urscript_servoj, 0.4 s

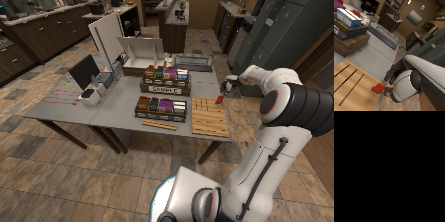R joints 1 30 86 16 33 -43, 793 56 133, 5 2 -100, 96 28 5, 18, tips 21 47 177, 34 86 178, 9 86 178, -14 57 93, -31 55 85. Torso joints 447. Base. Camera 12 188 712, 58 26 -77, 41 -91 0
servoj([0.0117, 0.5211, 1.4937, 0.2718, 0.5673, -0.7482])
rq_move(222)
set_thumb([0.021, 0.047, 0.177])
set_index([0.034, 0.086, 0.178])
set_middle([0.009, 0.086, 0.178])
set_ring([-0.014, 0.057, 0.093])
set_little([-0.031, 0.055, 0.085])
set_torso([0.447])
set_base([0.000, 0.000, 0.0000])

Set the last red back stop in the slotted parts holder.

servoj([0.0101, 0.5372, 1.5100, 0.3223, 0.5231, -0.7761])
rq_move(221)
set_ring([-0.014, 0.058, 0.093])
set_little([-0.030, 0.055, 0.084])
